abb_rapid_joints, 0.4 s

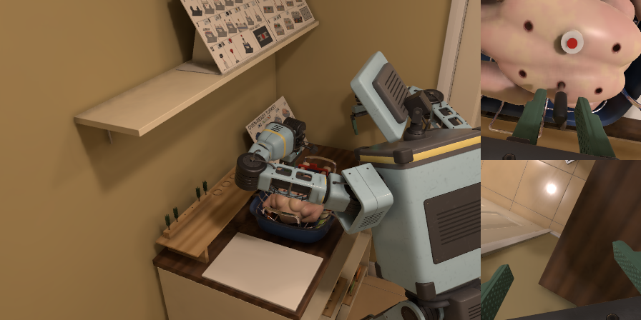R joints 128 17 -101 50 -72 110 -133, 593 -204 226, -27 -10 -96, 21 96 -16, 110. L joints 138 61 -101 122 -81 94 -82, 425 293 212, 8 7 -99, -62 78 0, 32. Torso joints 432. Base. Camera -855 937 1097, 82 -29 -49, -36 -93 -7
T_ROB_R: MoveAbsJ [127.9,17.2,-101.0,50.2,-71.6,109.8,-133.5], vmax, fine, tool0;
T_ROB_R: g_MoveTo 109.9;
T_ROB_L: MoveAbsJ [138.2,61.1,-101.3,121.6,-80.6,93.5,-82.1], vmax, fine, tool0;
T_ROB_L: g_MoveTo 32.2;
Set_torso [431.5];
Set_base [0.0,0.0,0.0];

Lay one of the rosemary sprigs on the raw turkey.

T_ROB_L: MoveAbsJ [138.8,60.9,-100.8,121.3,-79.8,94.3,-82.2], vmax, fine, tool0;
Set_base [-0.1,-0.1,0.0];
